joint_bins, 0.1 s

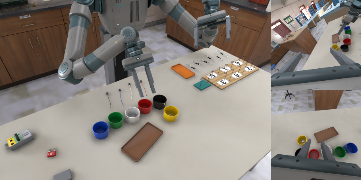R joints 55 26 -48 120 32 -106 -117, 672 -123 154, 63 6 -77, -5 -99 -11, 45. L joints 36 39 -5 134 -122 81 -14, 622 220 305, 76 -53 -37, -65 -64 -42, 128. Torso joints 666. Camera 1225 -418 699, -70 30 -65, 39 92 0

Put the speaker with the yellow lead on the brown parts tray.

129 119 124 116 125 129 132 90 128 128 128 128 128 128 128 255 128
